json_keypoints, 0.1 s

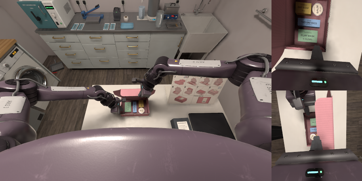R 426 -29 234, -1 31 -95, 100 3 0, 0. L 373 115 86, 2 -31 -95, -100 -3 0, 0. Base. Head 0 60. Camera 122 1 828, 50 0 -87, 0 -100 0
{"right": {"points": [426.6, -65.9, 348.6, 415.6, -29.2, 234.5, 435.5, -28.6, 234.5]}, "left": {"points": [371.6, 151.8, 199.6, 363.4, 114.2, 85.6, 383.4, 114.8, 85.7]}, "base": [0.0, 0.0, 0.000], "head": [0.001, 1.046]}

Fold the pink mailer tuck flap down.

{"right": {"points": [436.4, -65.7, 370.8, 424.9, -28.9, 256.7, 445.2, -28.3, 256.7]}, "left": {"points": [371.2, 154.8, 203.0, 362.7, 117.3, 88.9, 382.7, 118.0, 88.9]}, "base": [-0.1, -0.1, 0.000]}
